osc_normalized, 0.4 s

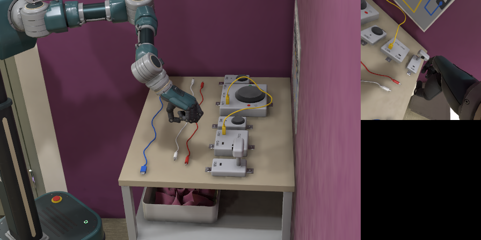R 197 -707 963, -7 -4 -100, 61 -79 -1, 13, tips 17 27 106, 17 67 107, 6 44 74, -10 40 66, -22 39 60. Base. Camera -861 -1864 1981, 56 63 -54, 72 -70 -6

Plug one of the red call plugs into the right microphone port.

[0.004, 0.003, -0.069, -0.001, 0.001, 0.014, 0.71, 0.000, 0.000, 0.000, 0.000, 0.000, 0.000, 0.000, 0.000, 0.000, 0.000, 0.000, 0.000, 0.000, 0.000, 0.000, -0.001, 0.003, 0.000]
